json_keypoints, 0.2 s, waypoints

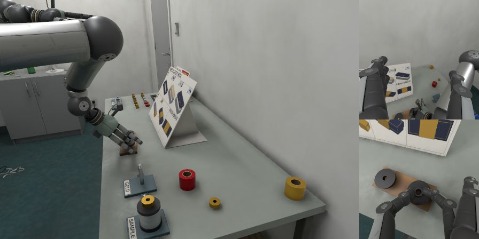R 558 -113 55, 62 -8 -78, -14 -99 -1, 15, tips 0 -18 144, 23 94 136, 0 14 146, -23 94 136. L 516 -41 491, 59 -79 -15, -80 -60 3, 126, tips 0 76 145, 23 -74 147, 0 -74 147, -23 -74 147. Base. Camera 131 -853 476, 65 65 -39, 69 -72 -5
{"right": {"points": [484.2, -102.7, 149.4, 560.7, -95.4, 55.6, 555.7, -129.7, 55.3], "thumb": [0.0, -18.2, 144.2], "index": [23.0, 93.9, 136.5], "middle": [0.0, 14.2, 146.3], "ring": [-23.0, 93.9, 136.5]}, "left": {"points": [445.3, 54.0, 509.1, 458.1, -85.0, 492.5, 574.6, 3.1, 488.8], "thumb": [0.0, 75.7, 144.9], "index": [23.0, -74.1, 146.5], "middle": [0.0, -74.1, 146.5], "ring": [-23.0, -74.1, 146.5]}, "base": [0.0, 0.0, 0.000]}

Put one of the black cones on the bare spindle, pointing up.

{"right": {"points": [478.2, -118.9, 182.3, 553.6, -119.2, 88.4, 550.6, -139.5, 88.3], "thumb": [0.0, -14.1, 143.1], "index": [23.0, 88.5, 139.6], "middle": [0.0, 6.2, 143.2], "ring": [-23.0, 88.5, 139.6]}, "left": {"points": [444.7, 54.1, 509.3, 457.6, -84.8, 492.7, 574.1, 3.3, 489.2]}}
